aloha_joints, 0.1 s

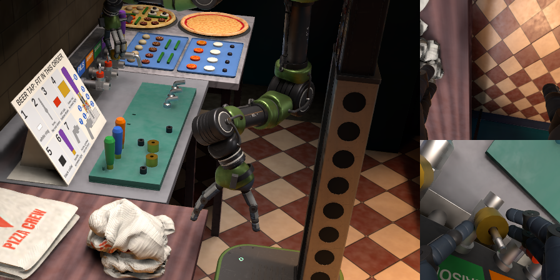R joints 12 42 46 -16 -66 -143, 700 -364 128, -16 16 -97, -68 69 23, 39, tips 0 -29 145, 12 28 146, -12 28 147. L joints 60 -13 115 -36 -110 -66, 183 516 103, 10 17 -98, -100 -1 -10, 126, tips 0 75 145, 12 -74 147, -12 -74 147. Torso joints 749. Base. Camera 107 1697 994, 9 -86 -50, -99 -14 6
[1.045, -0.219, 2.004, -0.627, -1.923, -1.149, 1.00, 0.000, 0.075, 0.145, 0.012, -0.074, 0.147, -0.012, -0.074, 0.147, 0.214, 0.733, 0.797, -0.272, -1.146, -2.499, 0.31, 0.000, -0.029, 0.145, 0.012, 0.028, 0.146, -0.012, 0.028, 0.147, 0.749, 0.000, 0.000, 0.000]

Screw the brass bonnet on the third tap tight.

[1.045, -0.219, 2.004, -0.627, -1.923, -1.149, 1.00, 0.000, 0.075, 0.145, 0.012, -0.074, 0.147, -0.012, -0.074, 0.147, 0.217, 0.723, 0.816, -0.197, -1.102, -2.707, 0.31, 0.000, -0.029, 0.145, 0.012, 0.028, 0.146, -0.012, 0.027, 0.147, 0.749, 0.000, 0.000, 0.000]
